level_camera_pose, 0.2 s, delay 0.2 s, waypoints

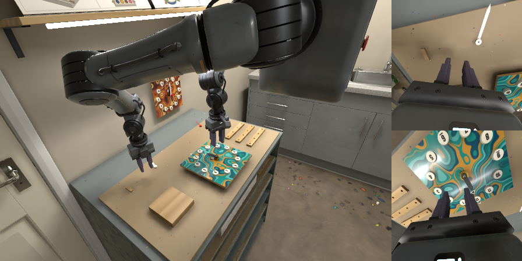R 65 512 732, 0 100 0, -85 0 -52, 36. L -251 551 631, 0 100 0, 85 0 52, 29. Base. Camera 633, -4 52 85, 100 7 0
R516628433500600500415500448036 L437638408500600500585500552029 B500500500

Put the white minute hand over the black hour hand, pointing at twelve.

R521628453500600500400500506036 L441643424500600500585500552027
